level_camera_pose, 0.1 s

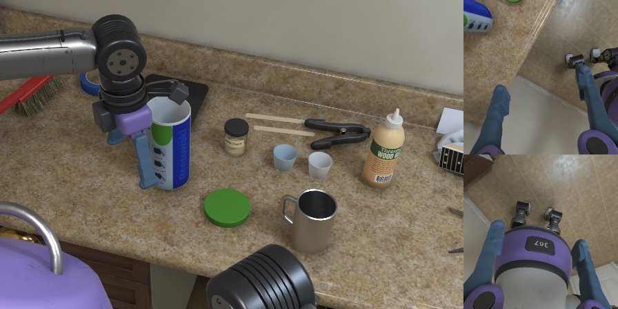R 50 636 286, 0 100 0, 51 0 -86, 100. L -118 668 697, 4 100 3, 55 0 -83, 100. Camera 957, 4 68 73, 100 -6 0
R513659322500600500551500414100 L471667424504600503555500417100

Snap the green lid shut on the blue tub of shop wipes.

L478675431507600506558500419100
